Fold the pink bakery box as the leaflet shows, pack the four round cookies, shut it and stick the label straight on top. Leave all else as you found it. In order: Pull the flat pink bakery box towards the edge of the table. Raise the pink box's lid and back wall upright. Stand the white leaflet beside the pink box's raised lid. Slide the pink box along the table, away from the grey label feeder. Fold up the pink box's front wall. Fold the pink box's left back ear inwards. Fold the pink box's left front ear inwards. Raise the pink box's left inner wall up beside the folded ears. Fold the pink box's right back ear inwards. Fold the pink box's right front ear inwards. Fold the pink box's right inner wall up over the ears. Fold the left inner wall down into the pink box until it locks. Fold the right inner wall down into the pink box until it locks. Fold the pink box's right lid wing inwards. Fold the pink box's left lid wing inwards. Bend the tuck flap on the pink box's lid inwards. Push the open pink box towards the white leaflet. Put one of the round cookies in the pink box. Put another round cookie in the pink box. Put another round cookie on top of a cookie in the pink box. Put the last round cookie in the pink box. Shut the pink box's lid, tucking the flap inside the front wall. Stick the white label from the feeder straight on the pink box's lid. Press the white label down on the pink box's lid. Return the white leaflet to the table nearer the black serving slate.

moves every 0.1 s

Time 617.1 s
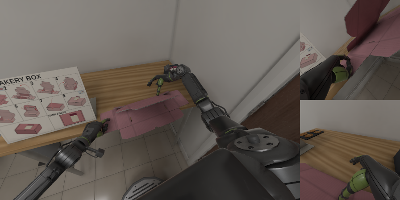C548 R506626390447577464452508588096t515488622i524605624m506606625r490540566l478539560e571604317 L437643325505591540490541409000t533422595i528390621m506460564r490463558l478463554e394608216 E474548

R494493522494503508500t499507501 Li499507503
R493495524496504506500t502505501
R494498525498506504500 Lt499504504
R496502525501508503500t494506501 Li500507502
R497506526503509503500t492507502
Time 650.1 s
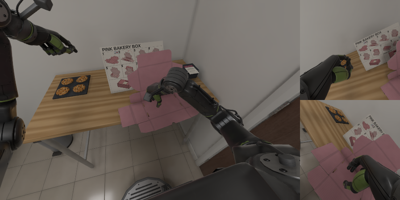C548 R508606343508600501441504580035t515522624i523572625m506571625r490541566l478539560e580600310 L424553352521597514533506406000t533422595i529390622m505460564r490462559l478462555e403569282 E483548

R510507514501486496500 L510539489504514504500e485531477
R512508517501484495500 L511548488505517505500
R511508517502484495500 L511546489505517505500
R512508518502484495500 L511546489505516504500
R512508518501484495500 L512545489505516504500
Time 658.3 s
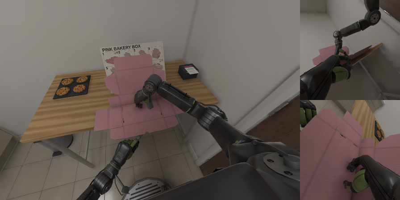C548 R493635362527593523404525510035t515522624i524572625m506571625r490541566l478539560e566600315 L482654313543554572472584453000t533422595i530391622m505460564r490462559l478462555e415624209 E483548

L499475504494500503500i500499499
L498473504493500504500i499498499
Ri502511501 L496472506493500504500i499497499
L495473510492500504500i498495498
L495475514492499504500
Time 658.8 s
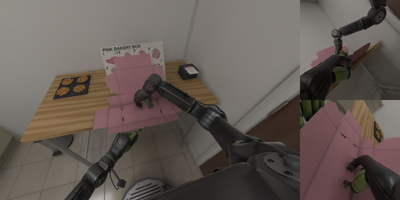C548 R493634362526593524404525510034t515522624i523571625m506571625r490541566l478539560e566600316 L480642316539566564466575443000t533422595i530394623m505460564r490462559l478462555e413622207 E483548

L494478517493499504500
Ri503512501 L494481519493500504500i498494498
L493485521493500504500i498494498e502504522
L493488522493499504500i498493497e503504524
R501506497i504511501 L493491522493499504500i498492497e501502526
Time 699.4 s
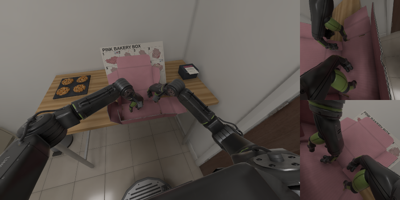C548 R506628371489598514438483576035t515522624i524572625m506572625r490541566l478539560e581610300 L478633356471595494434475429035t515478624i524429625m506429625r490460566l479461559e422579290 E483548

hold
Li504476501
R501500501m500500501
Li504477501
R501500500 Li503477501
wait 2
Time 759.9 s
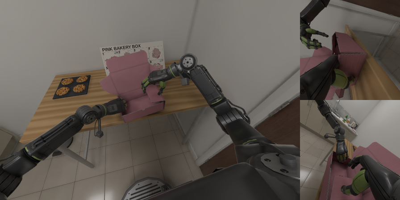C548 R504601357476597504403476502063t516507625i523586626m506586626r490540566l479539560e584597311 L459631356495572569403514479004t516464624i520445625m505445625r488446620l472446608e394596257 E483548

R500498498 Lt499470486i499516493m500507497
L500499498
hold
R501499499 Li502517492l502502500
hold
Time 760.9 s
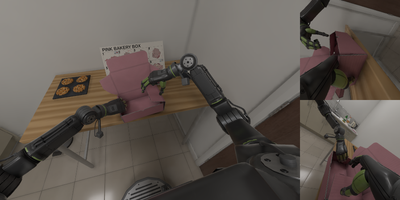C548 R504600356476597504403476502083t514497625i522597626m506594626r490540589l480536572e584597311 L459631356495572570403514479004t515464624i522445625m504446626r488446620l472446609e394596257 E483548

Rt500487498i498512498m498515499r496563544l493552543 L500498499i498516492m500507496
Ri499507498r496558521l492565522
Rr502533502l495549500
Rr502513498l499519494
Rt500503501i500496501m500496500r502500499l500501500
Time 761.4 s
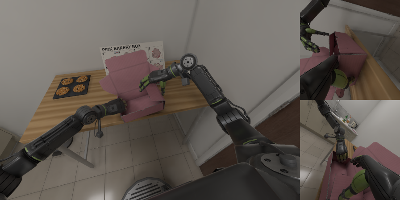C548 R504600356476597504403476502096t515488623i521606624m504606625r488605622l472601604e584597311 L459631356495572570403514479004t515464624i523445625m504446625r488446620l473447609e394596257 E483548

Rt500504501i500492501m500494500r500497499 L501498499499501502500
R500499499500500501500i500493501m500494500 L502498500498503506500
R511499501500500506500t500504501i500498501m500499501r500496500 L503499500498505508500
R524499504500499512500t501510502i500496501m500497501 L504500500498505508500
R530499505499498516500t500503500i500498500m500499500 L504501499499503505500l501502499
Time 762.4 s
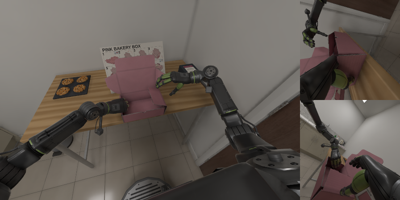C548 R522602361437578500422437500085t515498625i521597626m504598625r488599622l472599605e591605299 L460632357490573568401501485004t514464624i522446624m504446625r488446620l473447609e395594263 E483548

R510514503500500516500i500502499 L499518498t505468484m501508496r500501500l501500500
R507516502500500515500 L499517498
R504517502500499513500 L499514498
R501517502500499511500 L499509498
R497516501500499510500 L499508498
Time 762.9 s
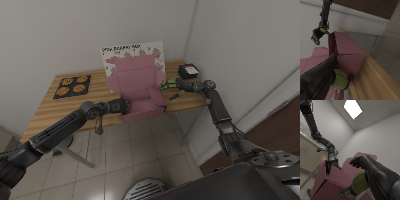C548 R525610362419558500442419499088t515495624i521598625m504598626r488599622l472599605e585613294 L460632357490573567401501484003t514464623i522446624m505446625r487446621l473446609e396594263 E483548

R494515500500499508500
R495509499500499505500
hold
hold
R491503500502500494500t500504500i500496500m500497500r500497500l500498501 L499506498
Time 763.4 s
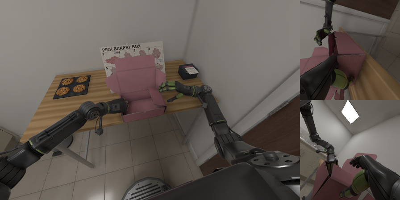C548 R523614362416554499446416499088t515496624i521598625m504598625r488599622l472599605e581615294 L460632357490573568401501484004t514464623i522445624m505446625r487446621l473446609e396594262 E483548

R482506502504501488500t500506500i500494500m500495500r500496500l500497501e503497503 L499504498t505466483i497517492m500509495r501503499l500501500
R480506505506501487500r500496500l500497502e502495506
R482506506506501487500t500505500i500495500m500495500r500495500l500498501
R484506507506501487500t500505500i500494500m500495500r500495500l500498501 Li502518492
R487505507506501487500t500501500i500494500m500495500r500495500l500495502
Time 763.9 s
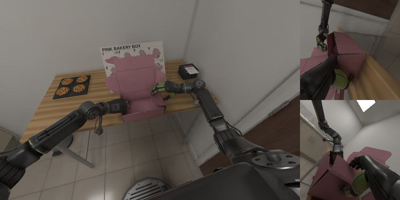C548 R514618366431572507427432491072t515502624i521588625m504590625r488591622l472594607e582612297 L460632357490573568401501485003t515464623i524445625m504446625r488446621l473446609e395593262 E483548

R490504504506501486500i500494500m500495500r500495500
R493504501507501484500i500494500m500495500r500495500l500495501 Li493516493r500502499
R495505500508501484500i500495500m500495500r500495500l501495501
R496504501508500484500i500495500m500495500r500495500l500495500 L499505497
R497504501508500484500i500495500m500495500r500495500l500495500 Li495518491l501502499
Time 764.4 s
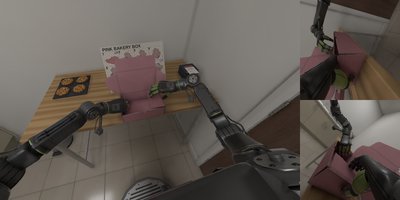C548 R511622367455588519411458484065t515502624i521582625m504583626r488584622l472586609e584608300 L460632357490573568401501485004t515464623i524445625m504446625r488446621l472446609e395594262 E483548

R498505501508500485500i500495500m500495500r500495500l500495500
R498506500508499485500i500495500m500495500r500495500l500495500
R499506500509499485500i500495500m500495500r500495500l500495500
R500507501510499487500i500501500m500495500r500495500l500495500
R501508501510499490500i500501500m500495500r500495500l500495500
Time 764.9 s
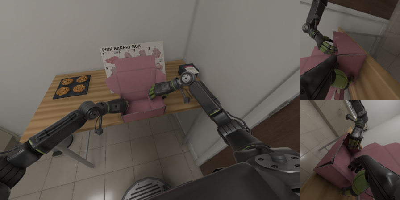C548 R512626369478592534404486478060t515502624i521580625m504575626r488576622l472578609e585605303 L460632357490573567401501485003t514464623i518445625m504446625r488446621l472447609e396593262 E483548

R501508501510499493500m500495500r500495500l500495500
R501508501509500496500t500508500i500497500m500498499l500497500
R503507501509500499500t500509500i500496500
R504506501508500501500 Lt504466483i501519491l501501500
R504505501508500502500t500507500i500494500m500496500r500497500l500497500
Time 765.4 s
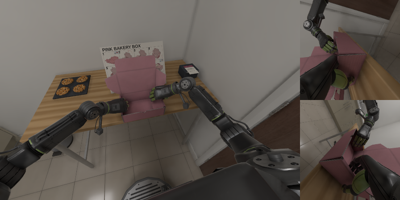C548 R513629370481585549403493476050t515511624i521579625m504573625r488572622l472574609e588607299 L460632357490573567401501485003t514464623i522445625m504446625r488446621l472446609e396593262 E483548

R503504501508500502500t500506500i500493500m500495500r500496500l500496500
R504502501508500503500t500505500i500492499m500495500r500496500l500495500 Lt503466483i497517492
R505500502508501504500t500505499i500492499m500494499r500495500l500495500
R505499502508501505500t500505499i500492499m500494499r500495500l500495500
R505499501507501505500i500492500m500494500
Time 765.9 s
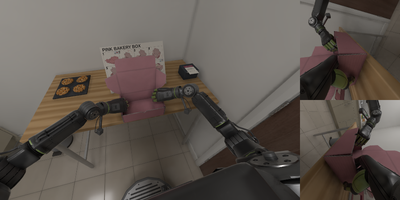C548 R515630371476576560404489475036t515519624i521572625m504568625r488564622l472566609e591610293 L460632357490573568401501485003t516464624i527446625m505446625r488446620l473446609e396594262 E483548

R505499501506501505500t500505500i499493500m500494500r500497500l500497500
R504499501505501504500t500506500i499492499m500493499r500497500l500497500
R503498501t500508499i499491498m500492498r500496500l501496500 Lt501466483l501502499
Rt501508499i500491498m500491498r500497499l501496500
Rt501508498i500491498m500491498r500497499l500496500
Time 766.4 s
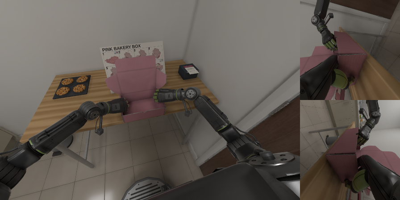C548 R516630372473571564404486475021t516529623i521566625m504563626r488561622l473561609e593611289 L460632357490572568401501485003t515464624i527446625m505446625r488446621l473447609e396594262 E483548

Rt501507499i500490498m500491498r500497499l500496500
Rt500507499i500490498m500491498l500497500 Li492518491l501501499
R502498502500501501500t500507499i500490498m500491498l500498500
R503498502499501503500t500508498i499489497m500491497r500498499
R503498501499501505500t501509497m500491496 Li494519491m500509496l502500500
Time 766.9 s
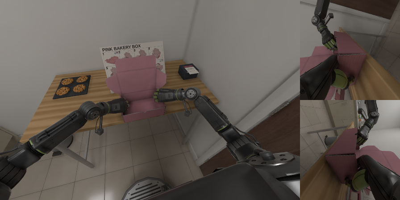C548 R516630372471571564405483475016t516532623i521563625m504562627r487560621l472557609e593612289 L461632357490573568401501485003t515464623i525445625m504446625r488446621l474446609e396594262 E483548

R503498502499500507500t501510497i499489497m501490496
R503497502499500507500t502511496
R503497501499501506500t502512496i500489496
R503497501499501505500t502513496i500488496m500489496 Lm501510495l499500500
Rt502514496m500489495
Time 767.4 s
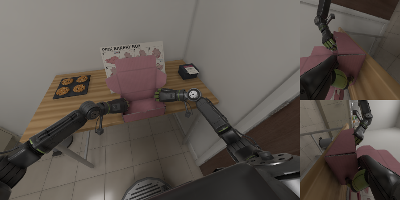C548 R516630372464569562407474475015t515532622i521562625m504562627r487562622l472558609e592613287 L461632356490574567401501485003t513463623i516445625m504445625r488445621l474445609e396594263 E483548

Rt503515495i499488496m500488495r501496499l501498500
R502498501500501501500t503516495i499487496 Li503520491l498501500
Rt504517494i499487495
Rt504522492i499482494m500484494r500495498l500498499
hold
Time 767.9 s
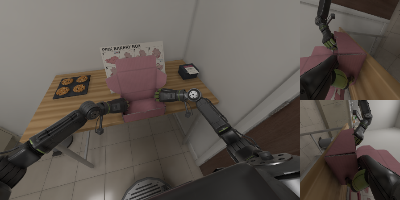C548 R516630371464569562407473475015t515532622i522562625m504561627r488561622l472556609e592613286 L461632357490573568401501485003t514463623i523445625m504445625r488445621l472445609e396594262 E483548

Rt500505502i500493500m500494499r500494500l500508500 Li497519491l500502500
Rt499508503i499485495m501485493r501486494l498514502
Rt499507502i499485494l499514502
Rt499509501r501487493l500514500 Lt503468484i503521490l501503499
Rt501522496l501511499
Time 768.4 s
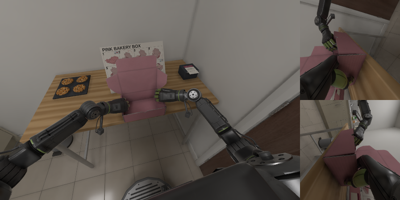C548 R515630371464569562407473475016t513527628i522558625m504557626r487556620l471573610e592613286 L461632357490573567401501485003t513463623i519444625m504445625r488445621l472446609e396594263 E483548

Rt504535490i499487495r501491496
Rt503532491m500488494 Li499520490
Rt502530491m500487493
hold
hold
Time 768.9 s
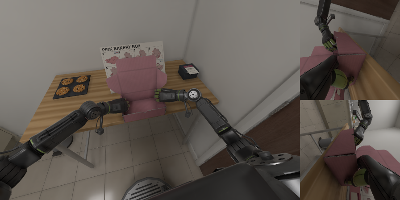C548 R516630371464569562407473475015t512529627i523559625m503558626r487557621l472579610e592613286 L461632357490573567401501485003t513463623i518444625m504445625r488445621l472446609e396594263 E483548

R501500501496500496500t500511497i499489496m501490495r501492497
R500502500493499491500t500504500i500496499m500496499r500497499 Li501521490r500503499
R500504499492499488500t500499500i500501500m500502500r500502500l500501500
R501507499491500488500t500498500i500504500m500504501r500505501l500504500
R500509498490499487500t501496499i500505500m500506500r500505500 Lt502468484i498519491l500503499
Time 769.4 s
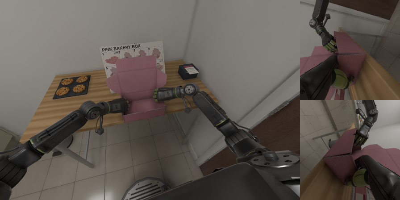C548 R515632371476581553404487476022t512526627i523564626m503562627r487560621l471581610e591609293 L461632357490573568401501485003t514463623i522445625m504445625r487445621l472446609e396594263 E483548

R499507498491499488500t502490497i500512499m501510499r500515500l501510499
R499503498495500492500t502495498i499512499m501512499r500514500l501506500
R499501498498500497500t502500498i498511499m501510498r501509501l501503500 Lt502468484i500521490l501503499
Rt501504499i497506499m501505498r501499501l500499500
Rt501504499i497502499m501499499l500497500
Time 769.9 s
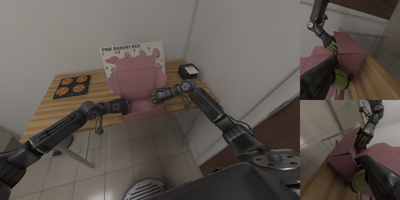C548 R516634370484586547403495476039t514523625i521579625m504576624r488572622l472587610e590606298 L460632357490573567401501485003t514463623i522445625m504445625r487445621l472446609e396594262 E483548

Ri498499500m500496501l500495500 Lt501468484i498519491
Ri499497500m500494501r500498500l500491500
R499498500i501495501m500494500l500491500
Ri501493501l500490500 Li502522489
Ri501492500m500496499
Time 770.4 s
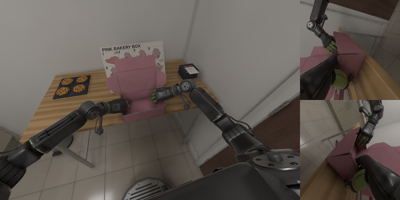C548 R515633371484587547403495476033t515525624i520574625m504571626r488569622l472574610e589606298 L460632356490574567401501485003t513463623i519445625m504445625r487445621l471447609e396593262 E483548

R499499499i501494500m500496499l500495500
Ri501495500 Li499520491
Ri500495500m500498500
Rt500504500i499500500m500500501r500494500l500495500
R501499499i500501499m500501500l500494500
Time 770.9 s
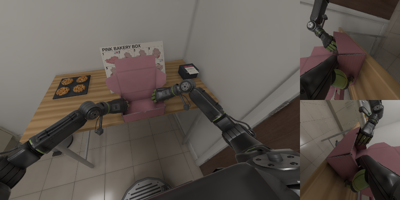C548 R515633370484587547403495476028t515526624i521570626m504569626r488566622l472569610e589606298 L460632356490573567401501485003t513463623i520445625m504445625r487445621l472447609e396594262 E483548

Rt500504500i500502500r500494500
Rt500504500r500499499l501493499
Rt500504500r500499499l501493499
Rt500504500
Rt501505499i500495499m500498500l500505500
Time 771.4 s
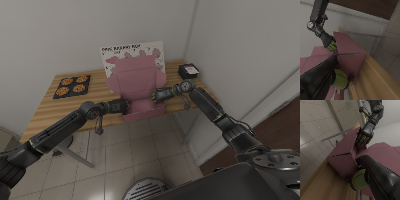C548 R516633370484587547403495476025t515531625i521572626m504570625r487566622l473560609e590606298 L460632356490573567401501485003t513463623i520445625m504445625r487445621l472447609e396594262 E483548

Rt502519493i500487497m500494498r500496499l500507500
Rt504531486i499481495m500490497r500494498
Rt504533484i499480494m500490496r501494498
Rt504533484i499480494m500490497r501494498l500499500 Lt500469485i499520490r500502500
R499499499
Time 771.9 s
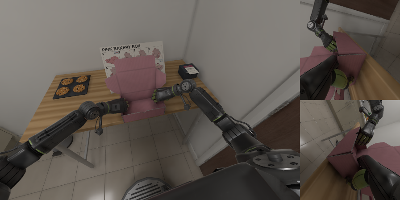C548 R516634371484587547403495476015t515535623i521566625m504565624r488563621l473566609e590606298 L460632356490573567401501485003t514463623i522445625m504445625r487445621l472447609e395594262 E483548

R499499499
R499498499i500485495r500495499l500499500 Lt500468484i497517492r500503499
R499498499t504530485i500485495m501492498l500499500
Li498518491l501502499
R498499499499500502500t503529486r501495499l500499500 Li501522489
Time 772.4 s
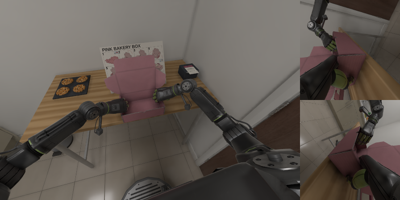C548 R517633371484586548403495476004t515541622i521559623m505561623r488561621l473565609e590606298 L460632356490574567401501485003t512464623i519445625m504446625r487446621l471447609e395593262 E483548

R498498498498500506500i499489496m500494498r501494498l500499500
R499497498498500509500 Li500520490
R499497498498500510500t504527486m500493497l500498500 Li498518491
R500497499498500510500
R500497500498500510500
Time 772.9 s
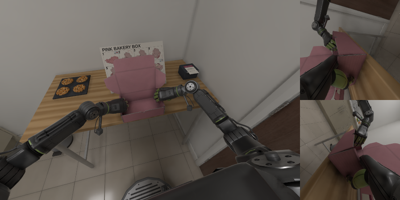C548 R517633371470585544405480475004t515541622i521559623m504561624r488563621l472566610e590608296 L460632356490573568401501485003t513464623i523445625m504446625r487446621l472447609e395593262 E483548

R500497500498501508500 Li497516492
Rm500493497r500492497
hold
Rt505527487i500490497 Li498518491
hold
hold
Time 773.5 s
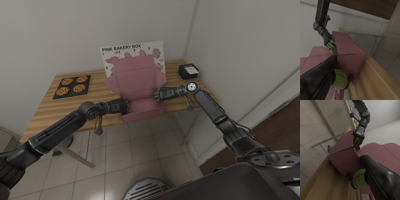C548 R517633371467584543406476476004t514541622i521558624m504561624r487563622l473568610e590609295 L460632356490573567401501485003t513464623i520445625m504446625r487446621l472447609e395593262 E483548

R499500499505502498500r501491497 Li499520490
R499502498510502494500
R498502497512502493500
R498502497512502493500i499490496l501495499 Li498517492
R498504497512502494500r500491497
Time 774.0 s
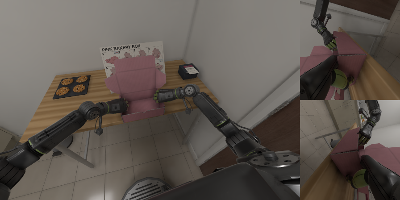C548 R517634371478580556404490475004t516541622i521559624m504561624r488562621l472564609e592609293 L460632357490573568401501485003t513464623i523445625m504446625r487446621l472447609e395594262 E483548

R497507498511501496500l501497499 Li497516493
R498509498507500498500 Li494513494
R499512498l500499500
R499513499r501492497
R499511499503500500500t504529484i499487494r501496499 Lt502468485i498519491r501504499l503502499
